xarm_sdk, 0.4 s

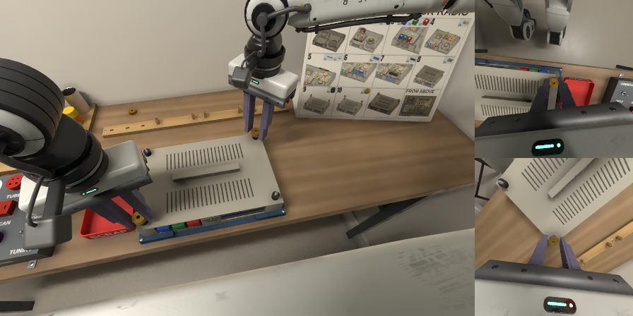R 476 -118 86, 0 0 -100, 74 68 0, 31. L 298 148 92, 0 0 -100, -28 96 0, 23. Base. Head -10 55. Camera 141 -12 464, 56 -10 -82, -17 -99 0
right.set_servo_cartesian([475.8, -117.9, 86.3, -179.9, -0.2, 132.6])
right.set_gripper_position(209)
left.set_servo_cartesian([298.0, 147.6, 92.4, -179.9, -0.1, -163.7])
left.set_gripper_position(155)
base.move(0.0, 0.0, 0.0)
head.move(-9.9, 55.1)

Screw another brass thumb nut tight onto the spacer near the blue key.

right.set_servo_cartesian([475.3, -117.8, 86.2, -179.9, -0.2, 153.1])
left.set_servo_cartesian([298.4, 147.2, 87.0, -179.8, -0.1, -163.6])
left.set_gripper_position(2)
